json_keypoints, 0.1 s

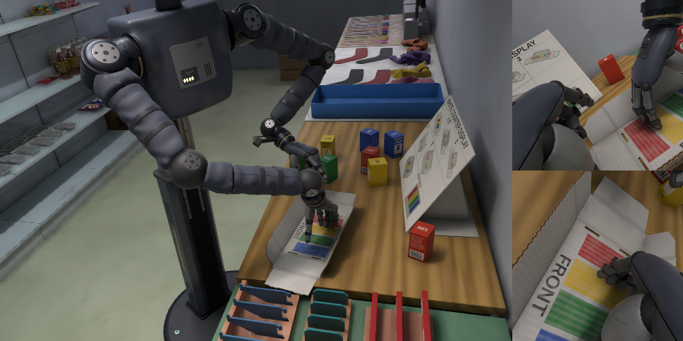R 410 119 27, 3 -18 -98, -30 94 -18, 93, tips 15 -7 124, 21 101 125, 4 101 125, -13 102 122, -28 101 104. L 300 228 109, 45 -10 -89, -89 -17 -43, 72, tips 15 12 123, 16 -106 123, 6 -43 75, -10 -40 66, -21 -39 59. Base. Camera 1106 -624 825, -68 54 -49, 67 74 -12
{"right": {"points": [406.5, 140.6, 144.7, 426.4, 65.5, 37.2, 392.9, 171.6, 16.5], "thumb": [15.1, -7.3, 124.3], "index": [20.5, 101.2, 125.0], "middle": [3.9, 100.5, 124.7], "ring": [-12.6, 101.5, 121.7], "little": [-28.1, 101.3, 104.0]}, "left": {"points": [245.6, 240.3, 215.3, 258.9, 219.9, 89.2, 340.1, 235.9, 128.5], "thumb": [15.3, 11.8, 123.0], "index": [15.5, -106.2, 123.4], "middle": [6.2, -43.4, 74.7], "ring": [-9.6, -40.1, 66.0], "little": [-21.1, -38.9, 59.2]}, "base": [0.0, 0.0, 0.000]}

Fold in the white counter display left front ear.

{"right": {"points": [408.0, 141.3, 124.0, 427.4, 57.2, 22.5, 393.9, 164.1, -6.5], "thumb": [15.2, -7.1, 124.6], "index": [20.5, 101.3, 125.0], "middle": [1.0, 112.0, 125.6], "ring": [-12.5, 101.7, 121.6], "little": [-28.1, 101.4, 104.2]}, "left": {"points": [232.4, 256.1, 210.2, 250.9, 230.3, 85.7, 330.7, 244.7, 128.3], "thumb": [14.8, 12.3, 122.7], "index": [15.6, -106.2, 123.5], "middle": [6.2, -43.4, 74.8], "ring": [-9.7, -40.2, 66.0], "little": [-20.7, -38.9, 59.9]}, "base": [0.1, 0.0, 0.000]}
